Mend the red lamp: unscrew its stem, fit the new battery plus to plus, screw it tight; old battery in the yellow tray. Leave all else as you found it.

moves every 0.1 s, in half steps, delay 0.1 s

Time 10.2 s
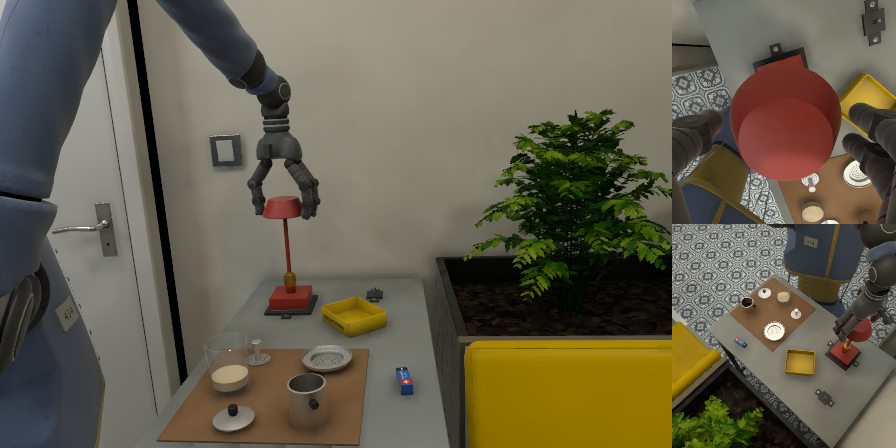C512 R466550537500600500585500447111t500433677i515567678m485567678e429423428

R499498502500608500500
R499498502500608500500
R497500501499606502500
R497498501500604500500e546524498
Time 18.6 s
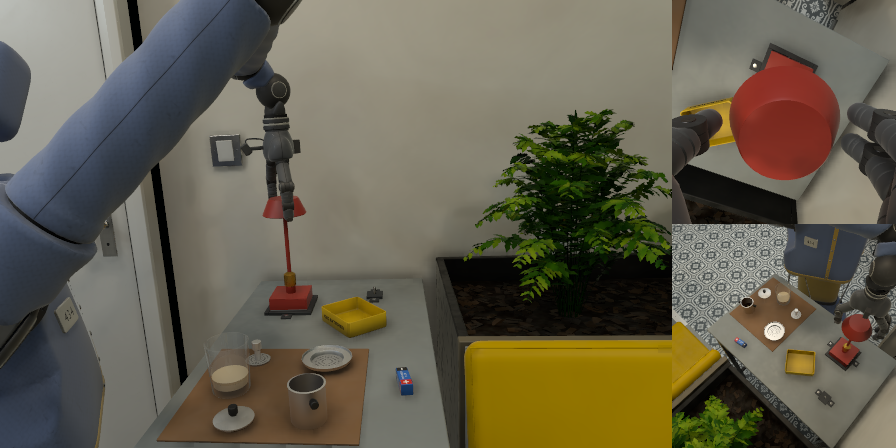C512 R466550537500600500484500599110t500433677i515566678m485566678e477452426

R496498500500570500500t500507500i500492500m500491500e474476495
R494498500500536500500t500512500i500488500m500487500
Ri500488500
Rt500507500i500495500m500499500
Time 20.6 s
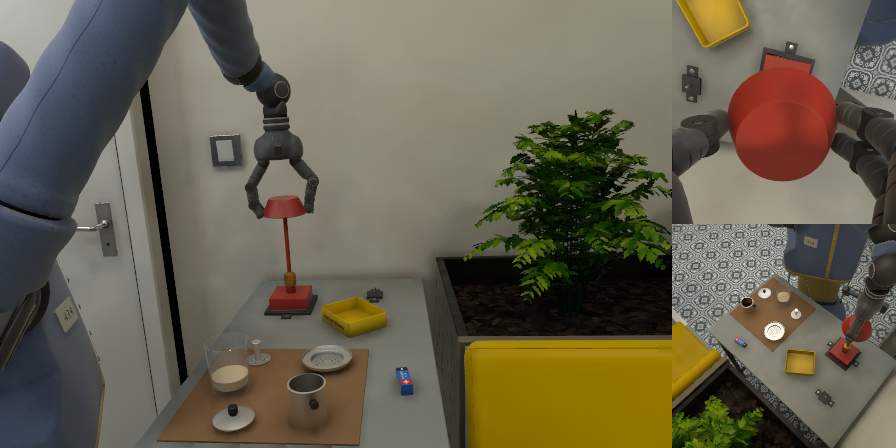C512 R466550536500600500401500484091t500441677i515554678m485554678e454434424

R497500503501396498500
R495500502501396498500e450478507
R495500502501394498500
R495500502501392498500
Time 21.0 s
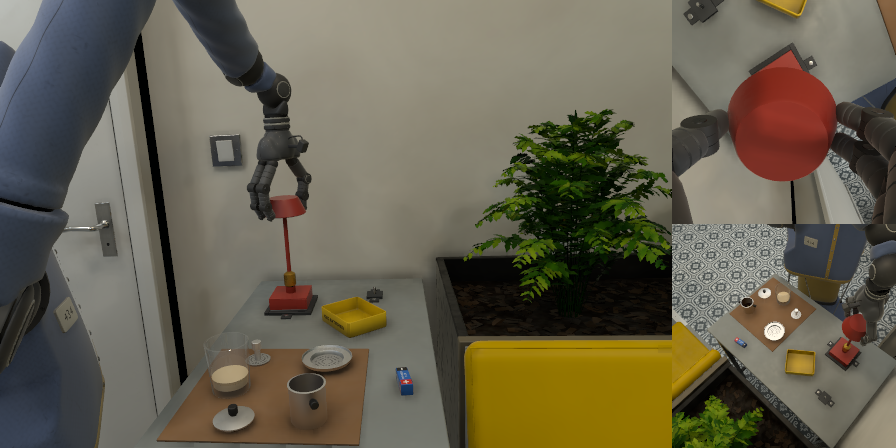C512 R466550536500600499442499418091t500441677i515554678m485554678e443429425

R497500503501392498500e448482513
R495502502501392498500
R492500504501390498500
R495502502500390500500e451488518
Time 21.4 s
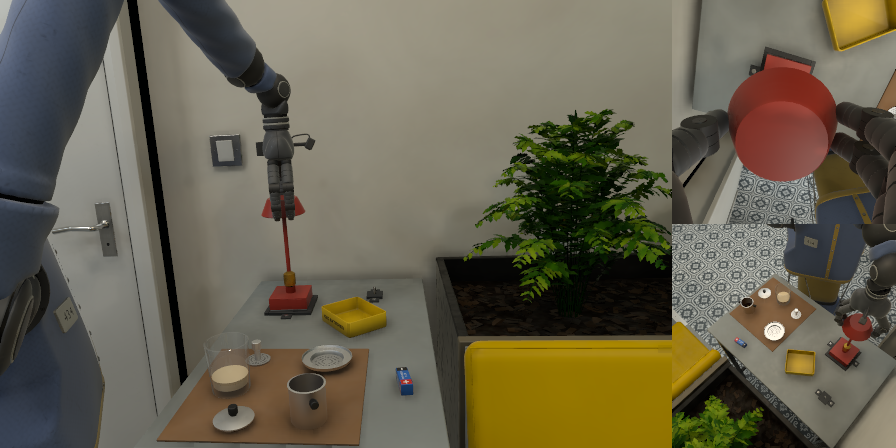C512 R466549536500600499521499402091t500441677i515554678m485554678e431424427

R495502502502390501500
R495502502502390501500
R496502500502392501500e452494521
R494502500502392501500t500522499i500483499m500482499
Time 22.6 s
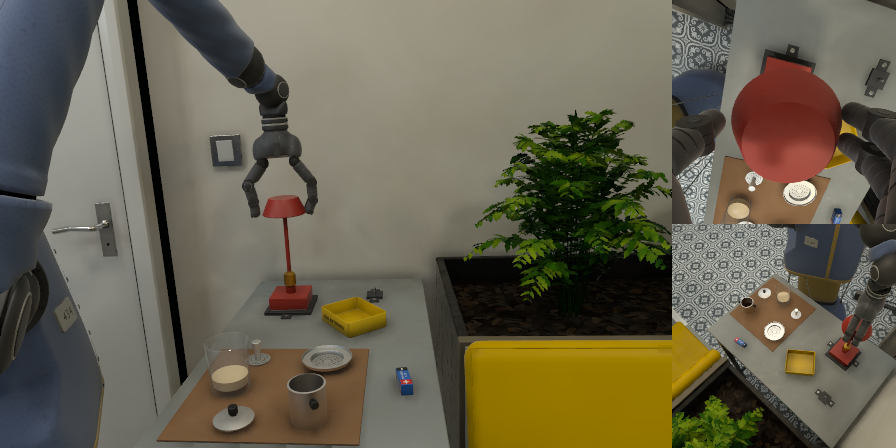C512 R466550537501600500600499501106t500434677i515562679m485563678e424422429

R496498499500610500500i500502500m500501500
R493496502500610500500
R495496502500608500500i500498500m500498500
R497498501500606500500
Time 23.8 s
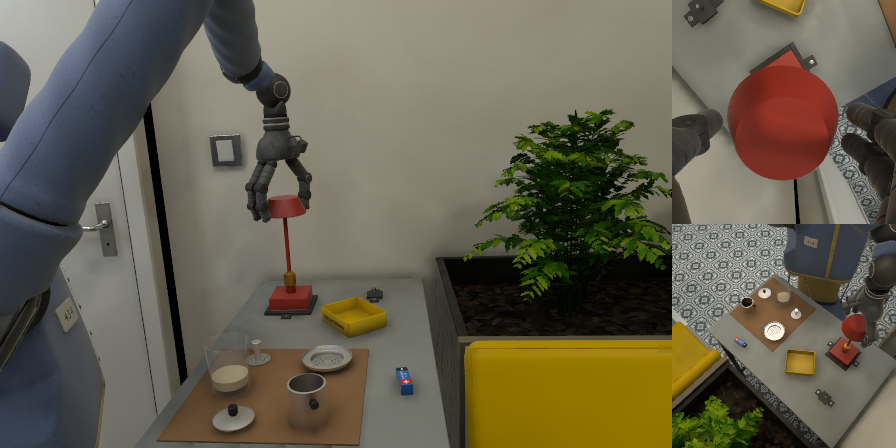C512 R466550536500600500433500426110t500433677i515565678m485566678e461438423

R497500501500586500500e516514508
R497498503500588500500
R497498503500594500500e527524508
R499498502499596502500
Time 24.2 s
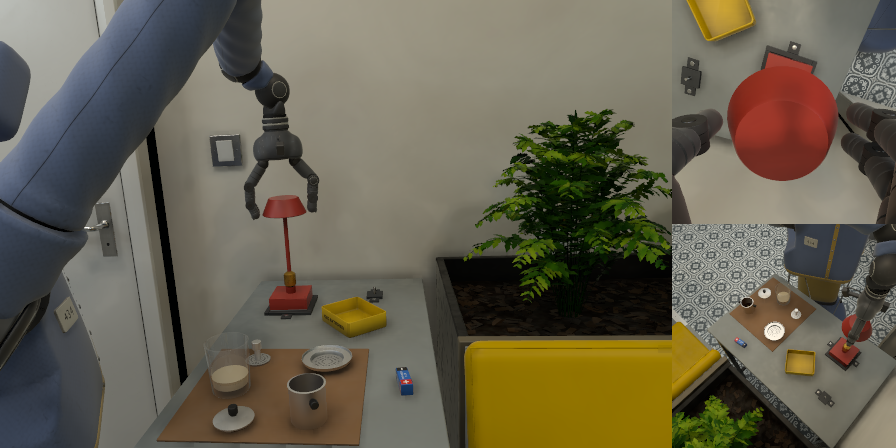C512 R466550537501600500400501496110t500433677i515565678m485566678e467443424

R497500501499598502500
R498500499500600500500e532530505
R498498499500598500500
R496496500500598500500e527526508
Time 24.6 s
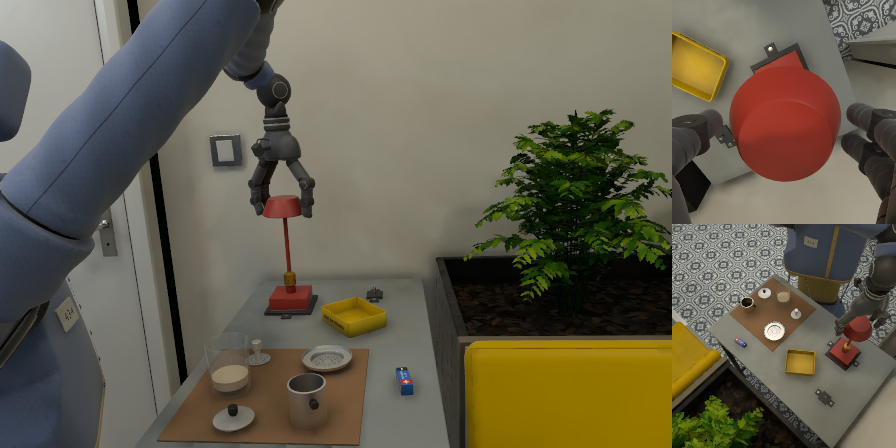C512 R466550537500600500418500558110t500433677i515565678m485566678e474449425

R497500503500600500500
R497500503500598500500e524526509
R497500501502594501500e498500499
R496498500502588501500t500501500i500498500m500499500e465466491
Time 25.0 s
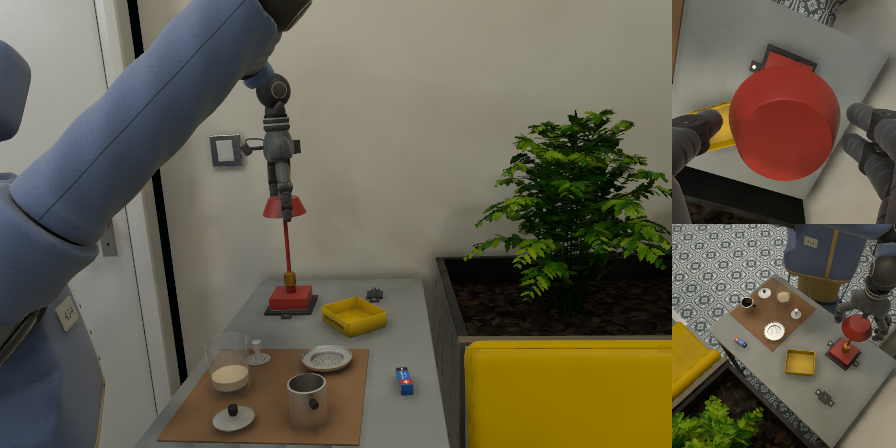C512 R466550537500600500480500598110t500433677i515565678m485566678e479454426

R494496500500560500500t500509500i500490500m500490500e463464495
R496496500500524500500t500511500i500488500m500488500
R499500502500506500500t500510500i500490500m500489500
Rt500506500i500499500m500501500
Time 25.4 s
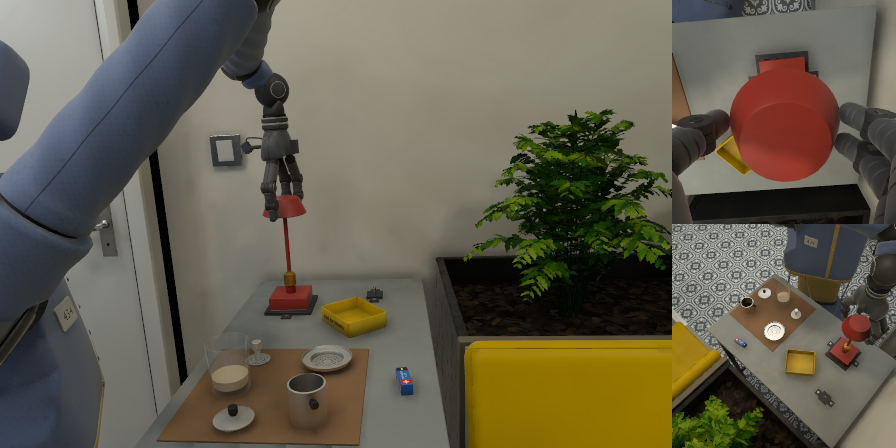C512 R465549537500600500525500597094t500441677i515557678m485558678e473448425

Rt500501500i500495500m500495500
Rt500511500i500488500m500488500
R498500499500498500500t500521499i500480499m500479499
R500500500500474500500t500520499i500483499m500482499
R498500499500440500500t500523498i500480498m500480498e484486498
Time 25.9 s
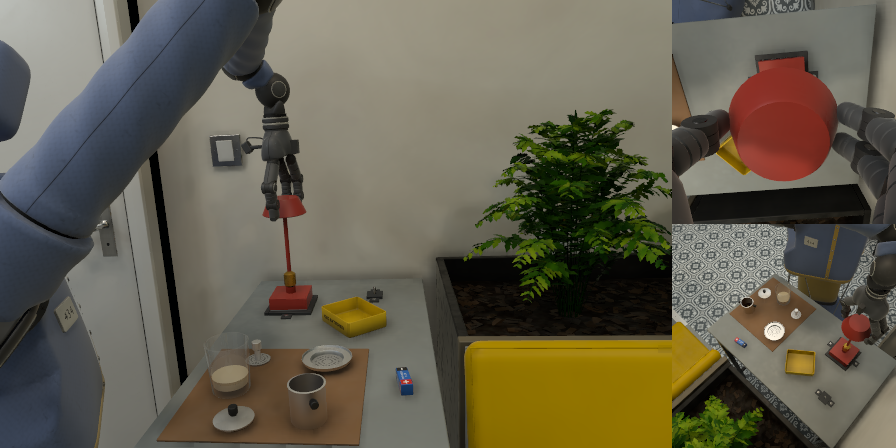C512 R466549537500600500525500597091t500441677i515555678m485556678e474448425

R497500501500416500500
R498500499499404497500t500522498e471476498
R498500499499398497500i500481498e467472498
R496502500500398500500e465472498
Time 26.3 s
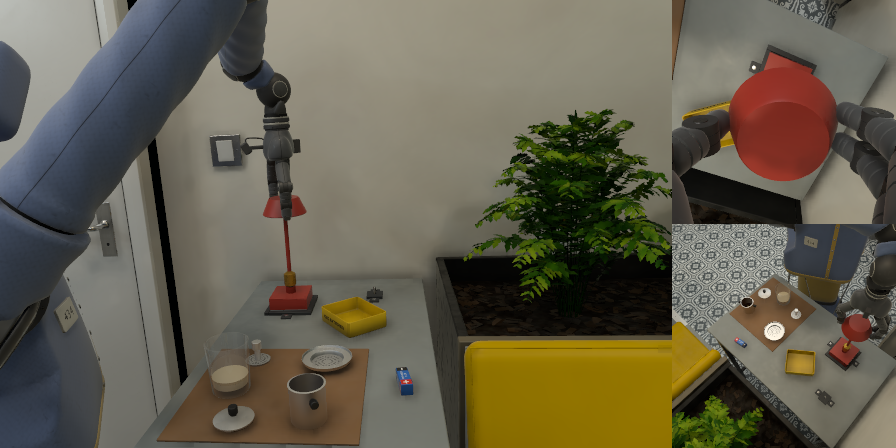C512 R466549537500600500469500595090t500442677i515554678m485555678e468444424

R498500499500398500500
R497500501501396498500
R497500501499394497500i500482499m500482499e459474502
R497500501499394497500
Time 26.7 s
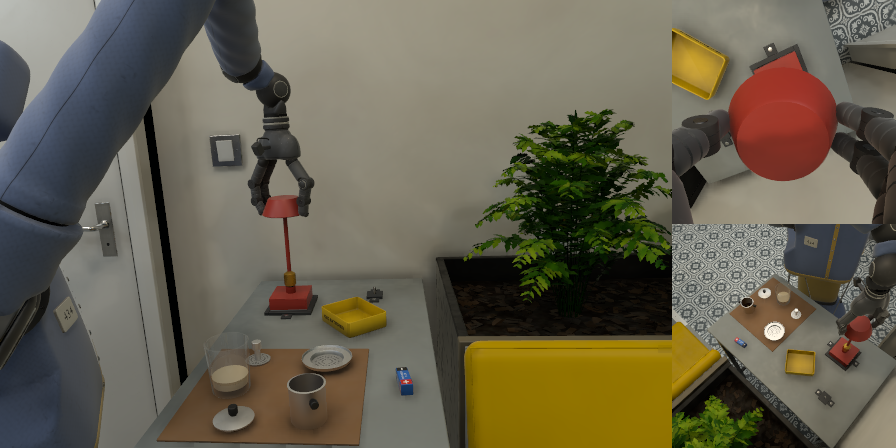C512 R466549536500600500417500555090t500442677i515554678m485555678e461438423

R497500503500396500500e456474505
R497500503500396500500
R495502502501396498500t500521499
R495502502501394498500e453478506
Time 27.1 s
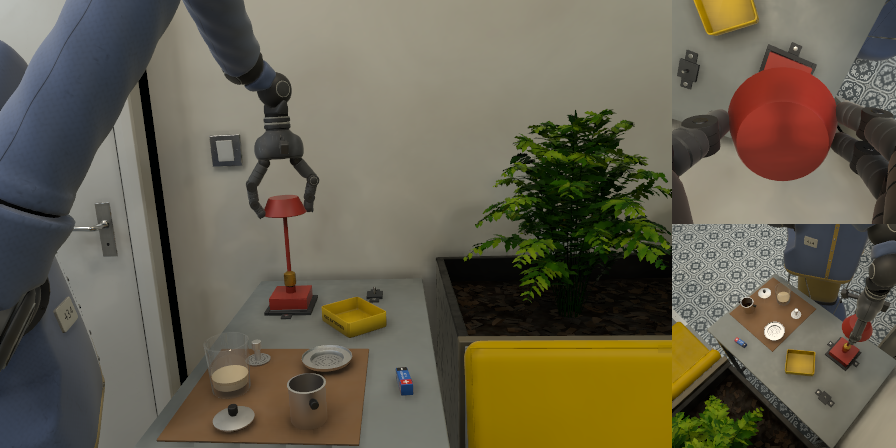C512 R466549536499600500402499479090t500441677i515554678m485555678e450432424

R495502502501394498500
R495502502501394498500
R497502503501392498500e451482512
R497502503501390498500
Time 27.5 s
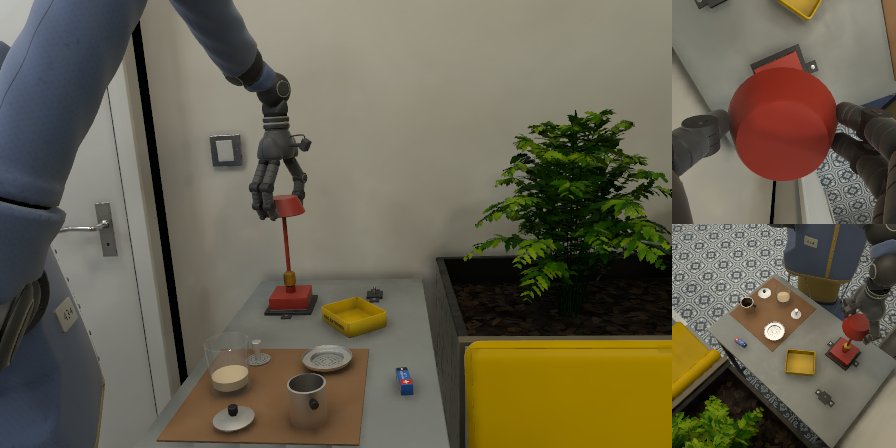C512 R466549536500600500447500415090t500441677i515554678m485555678e439427425

R495502502501390498500
R495502502501390498500e452488514
R495502502502390501500
R493502502502390501500e453490519
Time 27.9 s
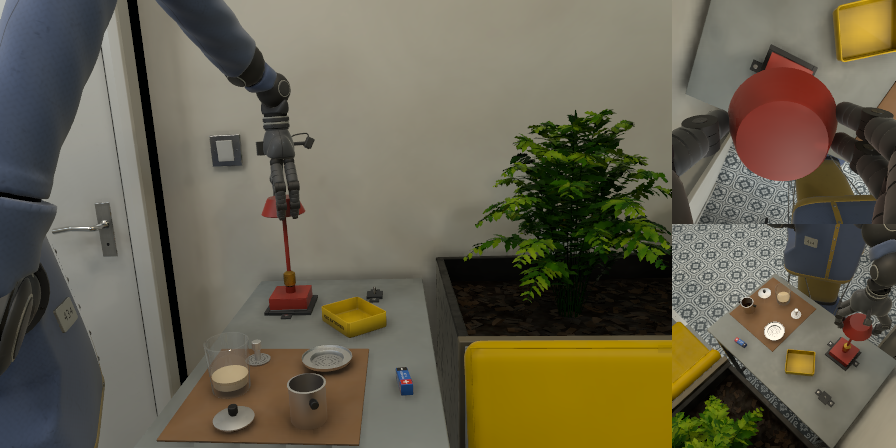C512 R466549537501600499537499407090t500441677i515554678m485555678e427423429

R496502500500390500500
R494502500500390500500
R494502500502392501500t500517499i500486499m500486499
R494502498502402501500t500507500i500495500m500495500e492502505
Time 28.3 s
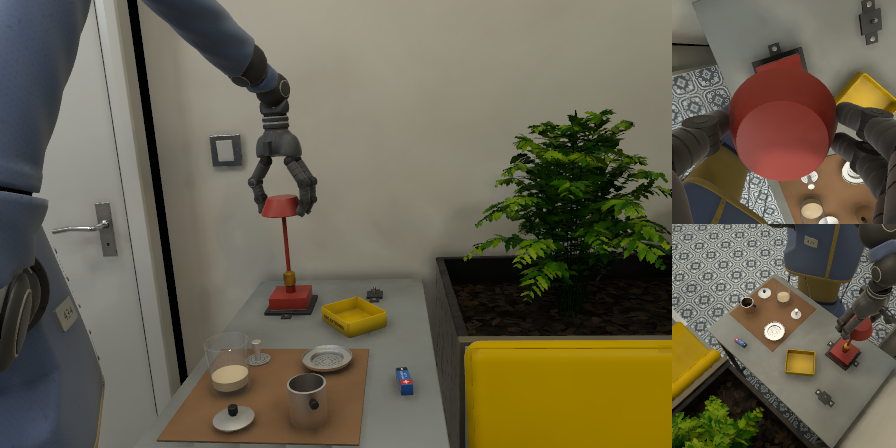C512 R466549537501600499590499455090t500441677i515554678m485555678e415421433

R496502499500414500500t500499500i500501500m500501500e526504493
R498504499500444500500t500498500i500502500m500502500
Rt500496500i500502500m500502500e523504496
R493502502500524500500t500495500i500502500m500503500e556508480
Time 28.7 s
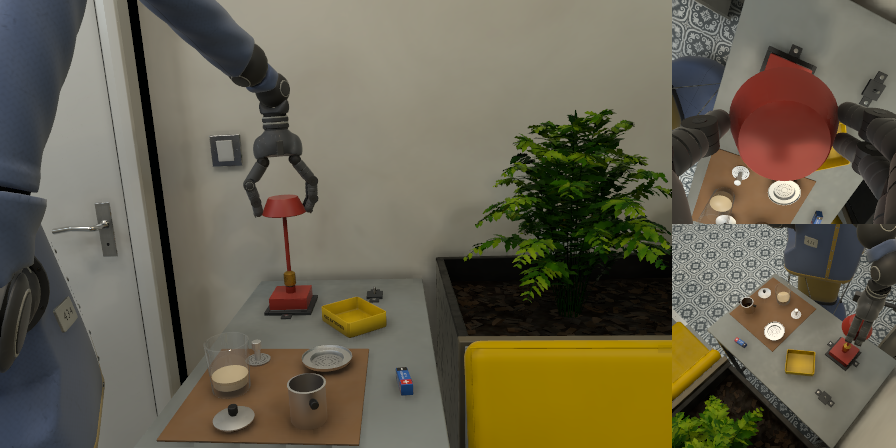C512 R466549537501600500597499525094t500440677i515557678m485558678e415421433

R493500502499560502500t500489500i500512500m500511500e600518467
R496500499501584503500t500492500i500513500m500511500e600522471
R498502499501598503500i500511500m500510500
R496504500500602500500i500503500m500502500
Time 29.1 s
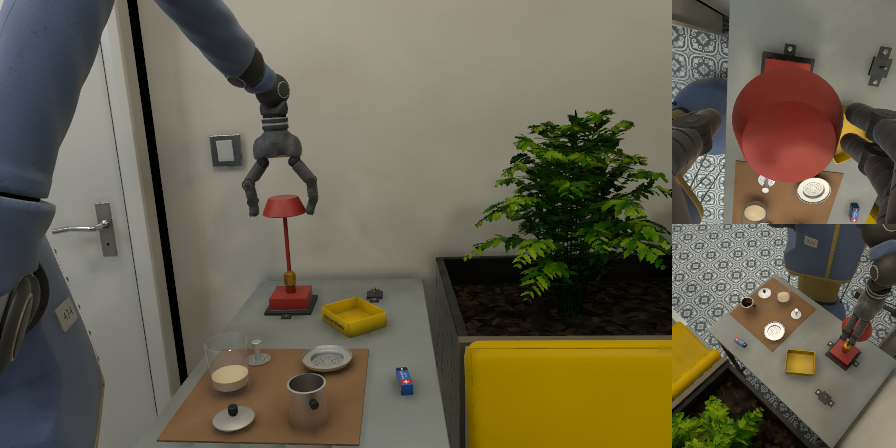C512 R465550537500600500600500498110t500432677i515564678m485565678e430424427

R495508502498602499500i500499500m500499500
R497510503500602500500i500497500
R499512502500602500500i500498500m500498500
R499510502500602500500
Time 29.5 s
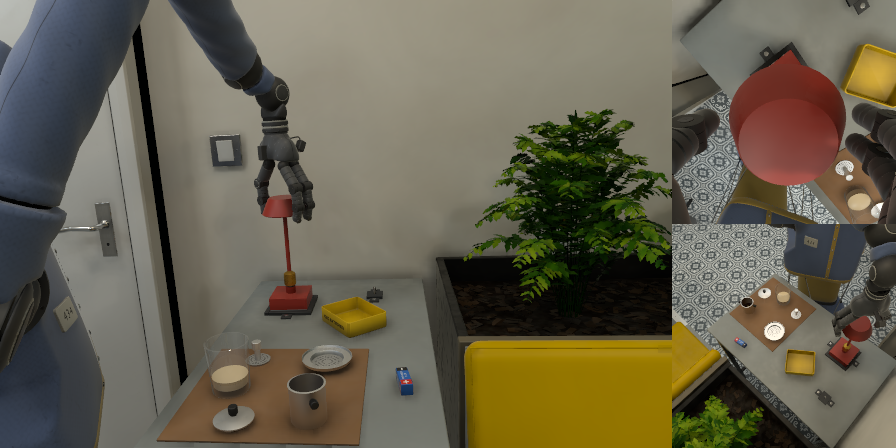C512 R465552537500600500562500422117t500430677i515570678m485570678e443428425

R499510502499600502500e550530504
R499510502500602500500e548530503
R497510501500602500500e550532504
R497510501500602500500e552534504
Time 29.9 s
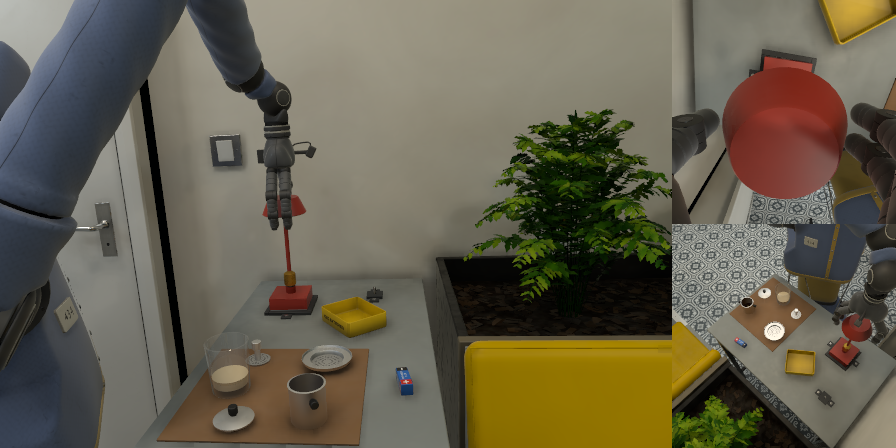C512 R466554537500600500489500401116t500430677i515569678m485569678e454435425

R499512502500600500500e549534505
R499512502500600500500e547536507
R498510499500602500500e545536506
R498506499500596500500e535528504
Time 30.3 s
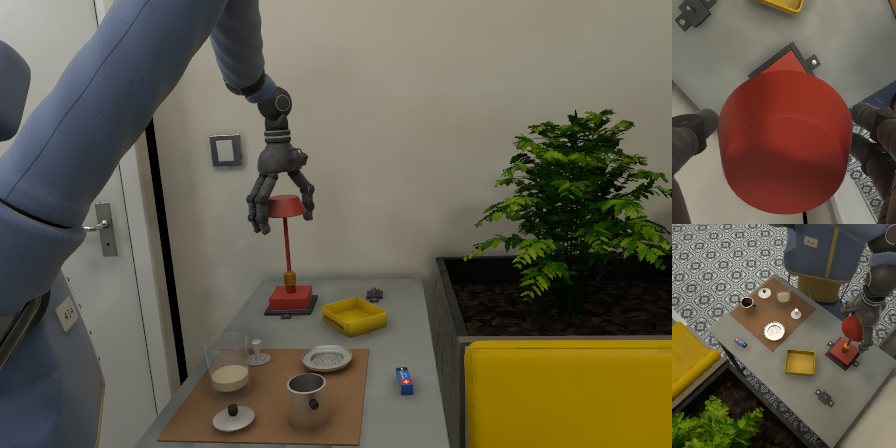C512 R466557537500600500429500429116t500430677i515569678m485569678e465442425

R497500501499586502500e519516505
R496498500499584502500
R496498500500590500500e526524503
R498500499500594500500
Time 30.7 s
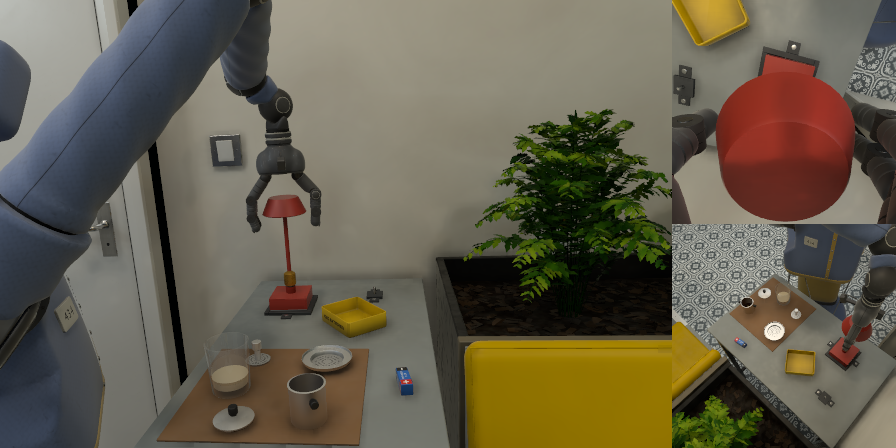C512 R466558537500600500400500501116t500430677i515569678m485569678e471447425

R498498499500596500500
R498500499500596500500e530530505
R496500500500596500500
R494498500500594500500e519522505
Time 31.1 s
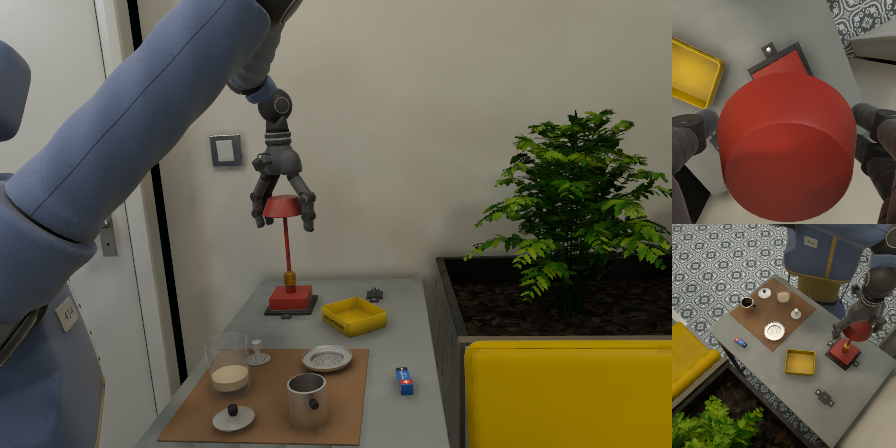C512 R466558536500600500426500567116t500430677i515569678m485569678e478453426

R496498500500590500500e496496500
R496498500500578500500t500503500i500496500m500495500e474474497
R496498500500546500500t500511500i500488500m500487500e477478498
R497498501500516500500i500488500m500487500
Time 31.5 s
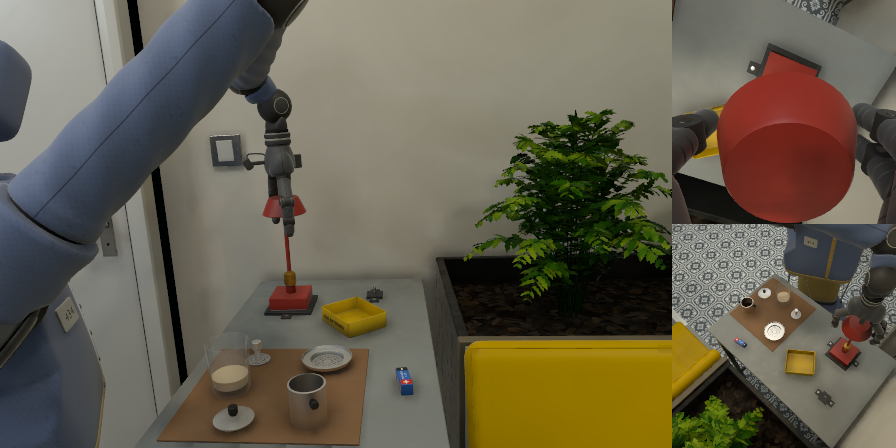C512 R466558536500600500477500597116t500430677i515569678m485569678e477452426

Rt500509500i500488500m500487500
Rt500505500i500488500m500487500
Rt500504500i500489500m500495500
Rt500506500i500495500m500495500
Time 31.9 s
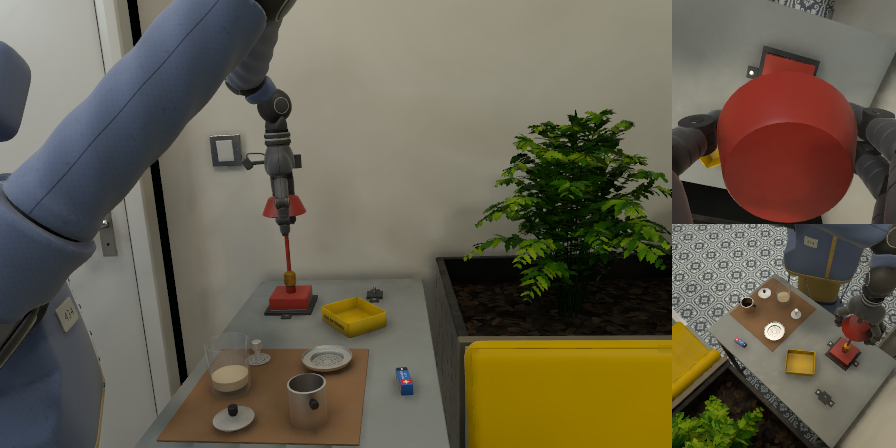C512 R466558536500600500491500600088t500442677i515553678m485552678e476451426

Rt500508500i500496500m500497500
Rt500501500m500496500
R497498501500482500500t500507499i500491499m500491499
R497498503500450500500t500515499i500486498m500485498e487486500
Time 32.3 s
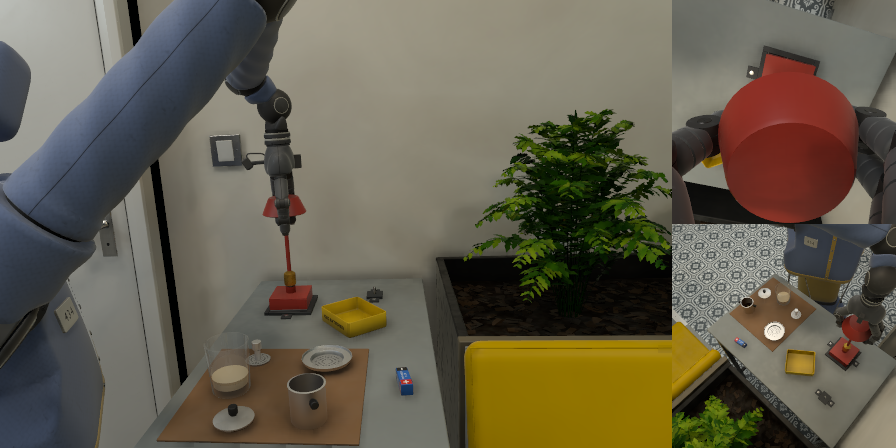C512 R466558536500600500491500600080t500446677i515548678m485548678e476451426

R497498501500424500500t500518498i500486498m500486498
R497498501498410499500t500521497i500484498m500483498e470476500
R497498501498404499500t500520498
R497496503499400497500t500517499i500486499m500485499e463472503
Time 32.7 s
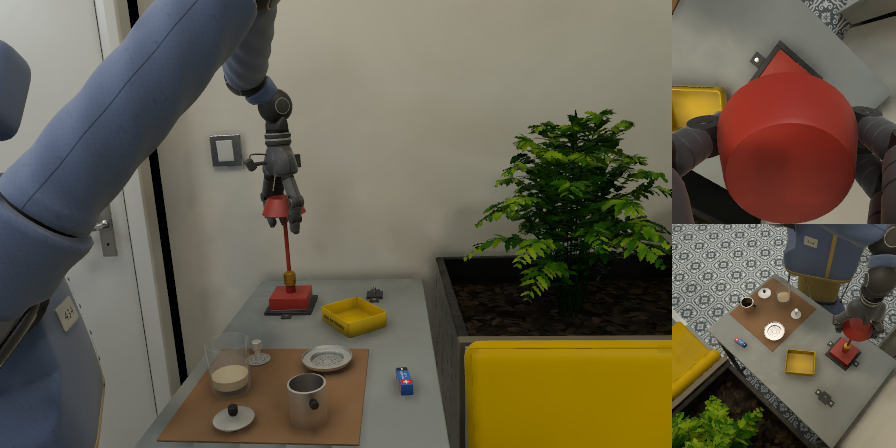C512 R466558536500600500443500582073t500448676i515543677m485544677e472447425

R497496503499400497500t500515499i500487499m500486499
R497498503499398497500t500514499i500488499m500487499e459470506
R497498503499398497500t500513500i500489500m500488500
R497498501499398497500i500490500e455472507
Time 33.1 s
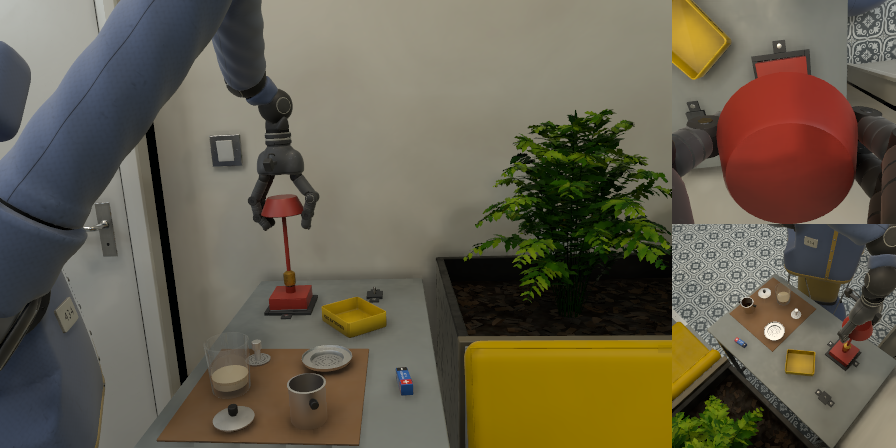C512 R466558537500600500402500519073t500448676i515543677m485544677e464441425

R497498501499398497500
R496498500501398498500t500515499i500489499e455474507
R495498502501398498500t500517499i500488499m500486499
R496498500501398496500
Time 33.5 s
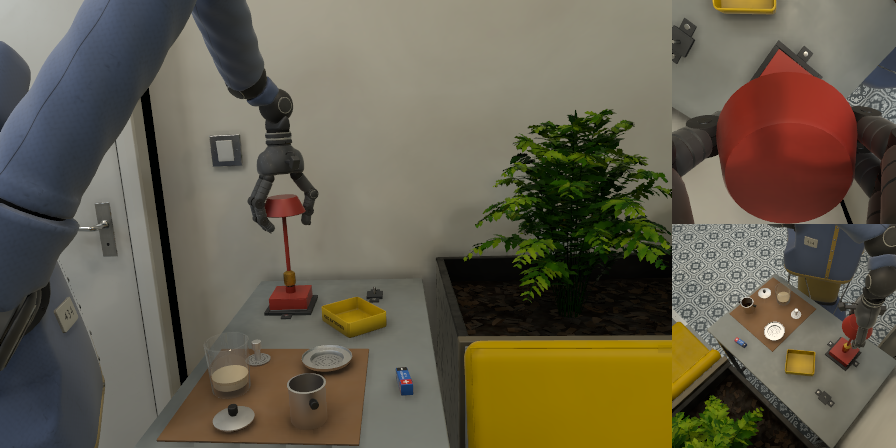C512 R466558537499600499412499453074t500446676i515543677m485544677e454435426

R496498500501398496500e452478508
R495498502501398498500
R495498502503398499500e453480511
R497500501503398499500
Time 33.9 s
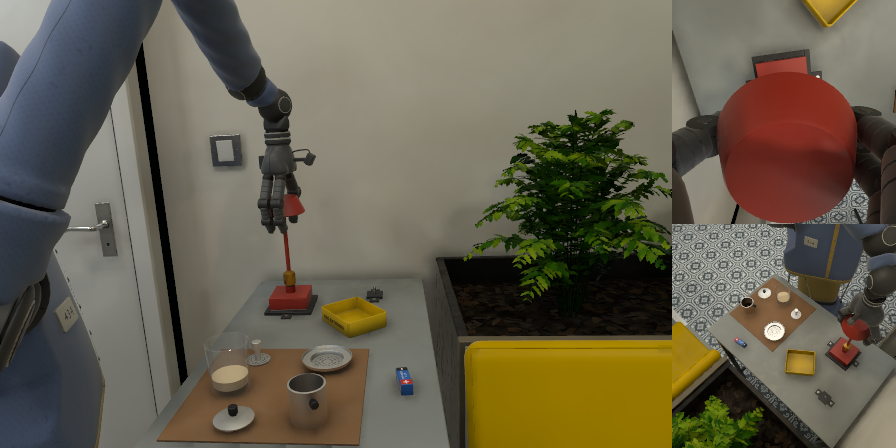C512 R466558537500600499480499402074t500447676i515543677m485544677e443429428

R496498500503400499500
R496498500503398499500
R496498500503398499500e453488512
R493498502503398499500
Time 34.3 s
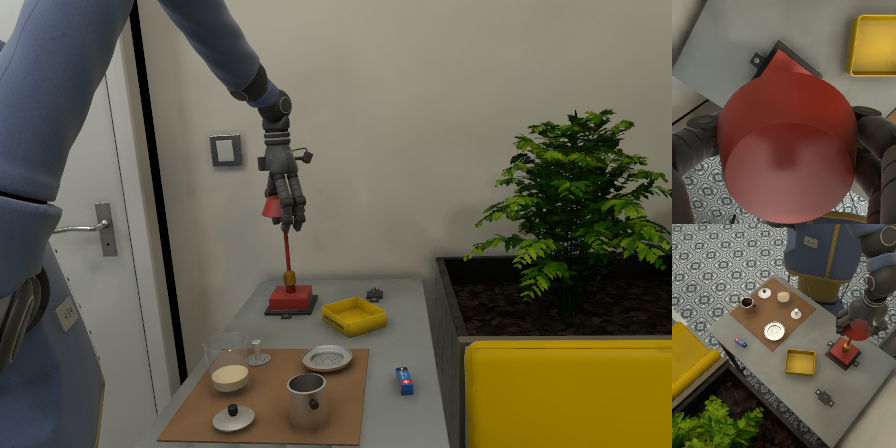C512 R466558537500600499555499416074t500447676i515543677m485544677e432425431

R494498500502398501500
R496498499502398501500e460494515
R496498499502402501500e478496509
R496498499502412501500e521502491
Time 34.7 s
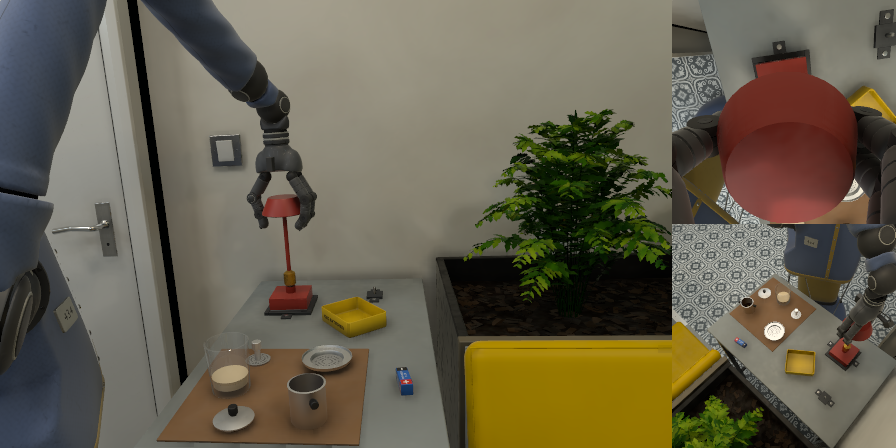C512 R466558537501600499595499470074t500447676i515543677m485544677e419423435

R498496499501436503500e546506481
R498490499501470503500t500515499m500487499e541506481
R496488500e528504487
Re517504495
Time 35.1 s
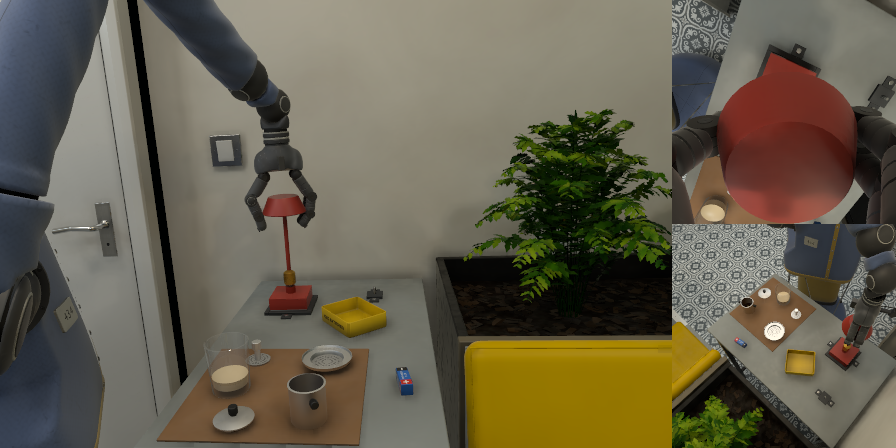C512 R466558536501600500597499526074t500447676i515543677m485544677e423423433

R496496500500500500500
R497496501
R497496501499500502500
hold
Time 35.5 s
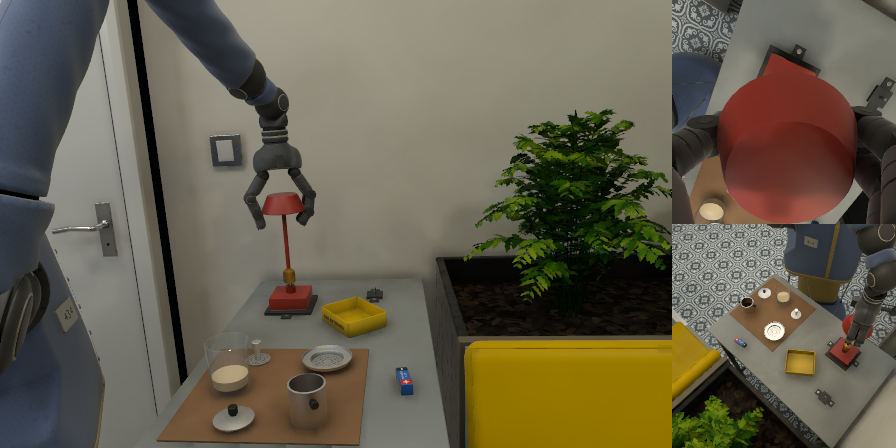C512 R465556536501600500596499527074t500447676i515543677m485544677e424423432

hold
R497484501e521502491
R500472500e533504480
R514472503499504502500e544510484
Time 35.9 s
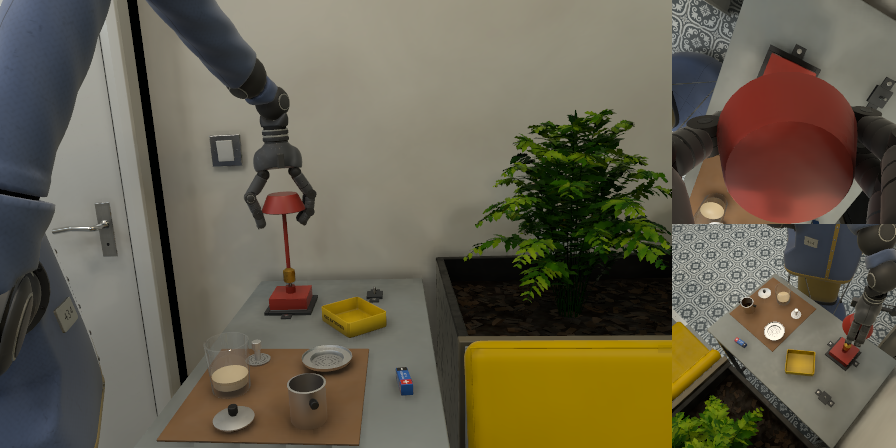C512 R466555537501600500596499527074t500447676i515543677m485544677e425423431

R536484507500508500500e553518496
R563494515500514500500e571530505
R586504517500518500500e568536519
R596508518500520500500
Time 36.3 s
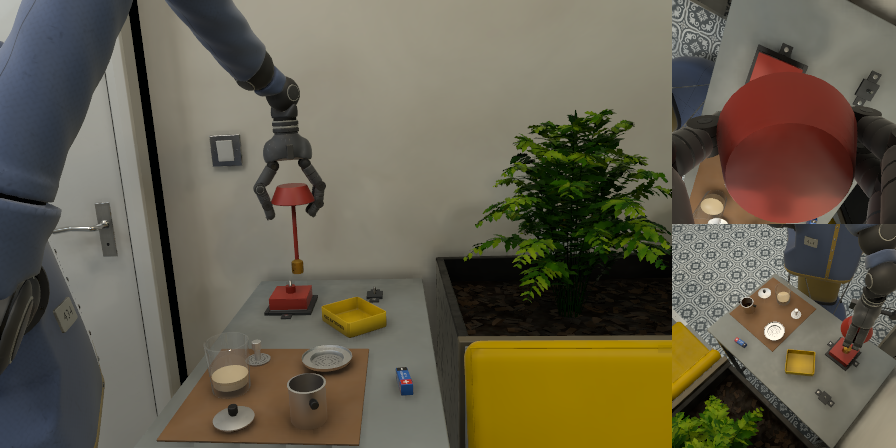C512 R473552538500600500598500521074t500447676i515543677m485544677e437427429

R596508518500520500500
R595506520501520498500
R597508521501522498500
R597508519501522498500
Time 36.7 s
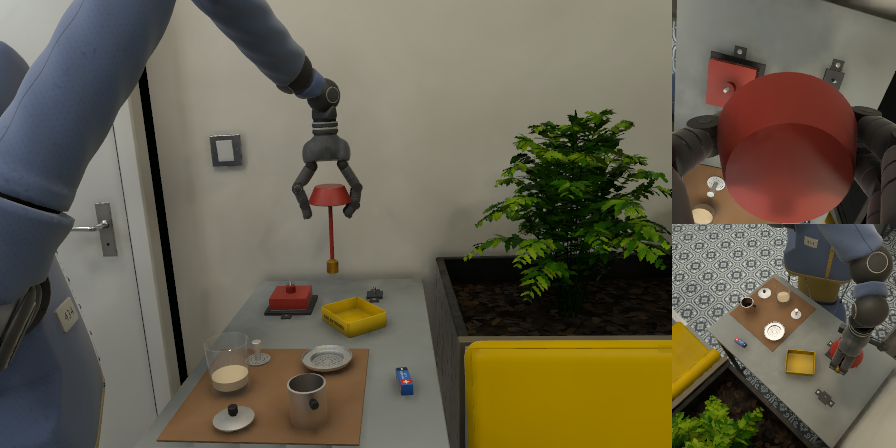C512 R495554542499600500600501506074t500447676i515543677m485544677e447434435

R592512517501520498500
R567522514501514498500
R540534508501508496500
R516536504501504496500
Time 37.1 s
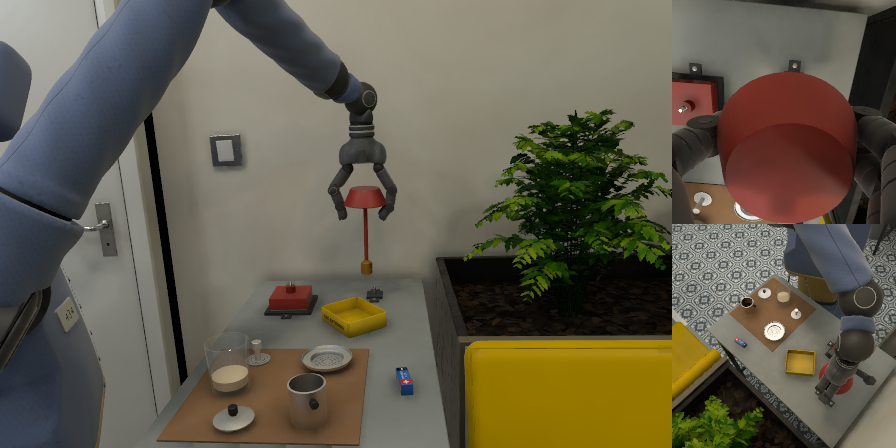C512 R513557545498600501600502492074t500447676i515543677m485544677e455443443

R502530501
R497514501
hold
R497498501
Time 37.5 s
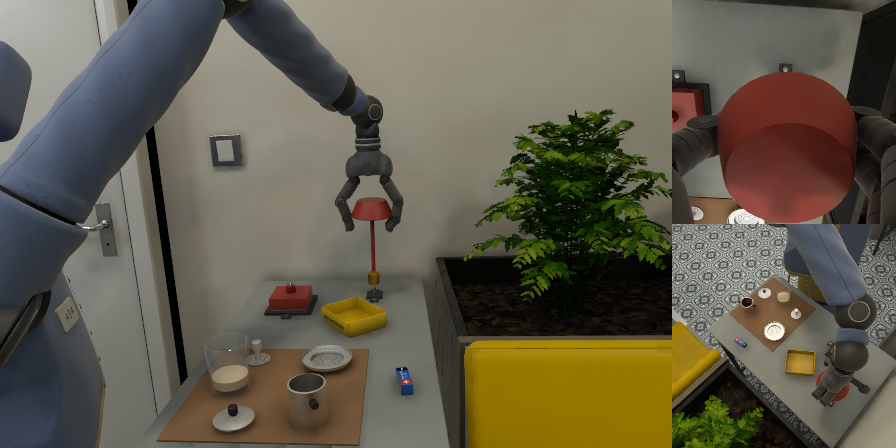C512 R517564546500600501599500490074t500447676i515543677m485544677e458445444

hold
R498498499
R497500497
R498500495
R498502495
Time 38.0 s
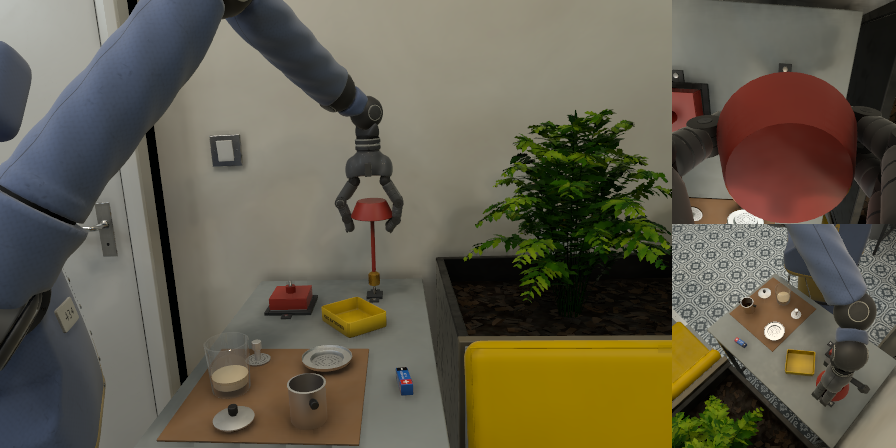C512 R517565546500600501599500490074t500447676i515543677m485544677e458445444

R499506497
R497508501
R497508501
hold
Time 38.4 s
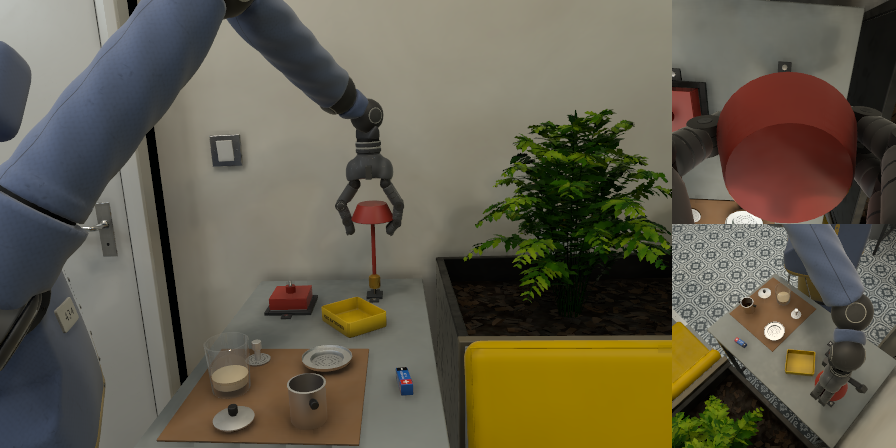C512 R517566545500600501599500490074t500447676i515543677m485544677e459446443

hold
hold
hold
R497504501
R497512501
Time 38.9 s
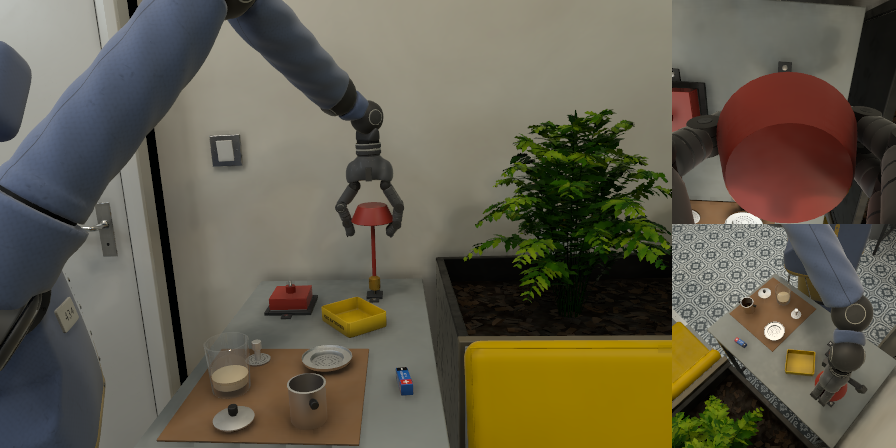C512 R517567545500600501599500490074t500447676i515543677m485544677e460446443

R497514501
R497512501t500512499i500492499m500490499e520516503
R496506500t500504500i500497500m500497500
R497502501500498500500t500499500i500501500m500501500
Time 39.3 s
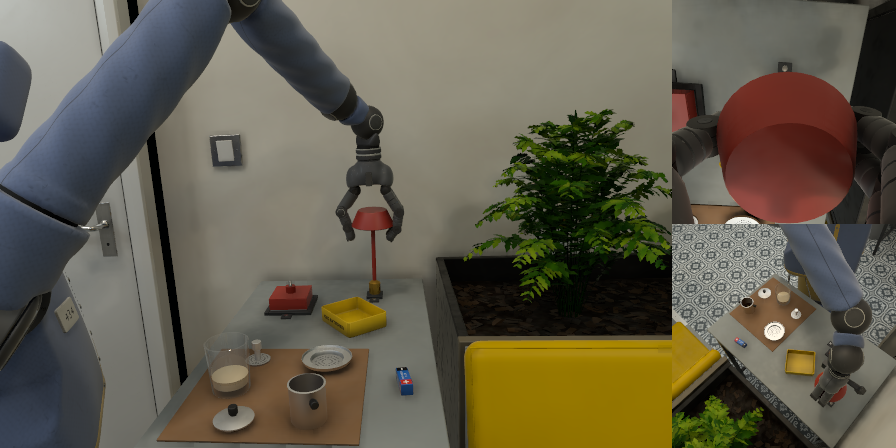C512 R517570545500600501599500490074t500447676i515543677m485544677e462447444

R496500500t500498500i500502500m500502500
Rt500498500i500503500m500503500
Rt500497500i500504500m500503500
Rt500488500i500517500m500516500
